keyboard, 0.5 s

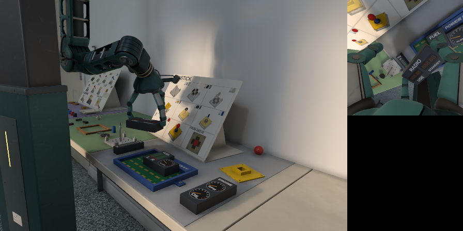R -67 180 797, 11 97 21, -46 24 -86, 120, tips 0 -63 153, 60 35 153, -63 36 153. Base. Camera 1122, 1 22 98, 100 -3 0

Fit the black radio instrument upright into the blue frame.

> d18 f43 s99 e16 l1 x15
